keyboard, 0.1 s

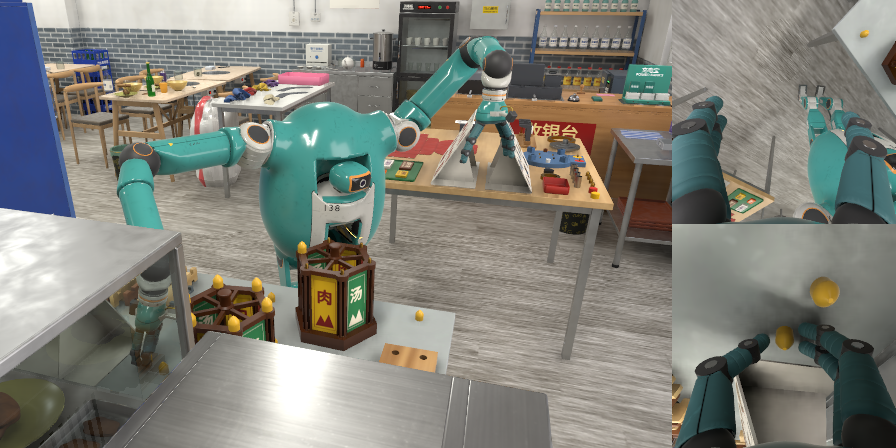R -422 736 982, -21 98 2, -4 1 -100, 31, tips 0 -25 146, 12 24 146, -12 24 147. L 408 386 1386, 0 100 0, -92 0 -39, 126, tips 0 75 145, 12 -74 147, -12 -74 147. Base. Camera 756, 0 39 92, 100 0 0

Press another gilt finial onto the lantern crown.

R> x5 thumb 0 4 0 index 0 -4 0 middle 0 -4 0
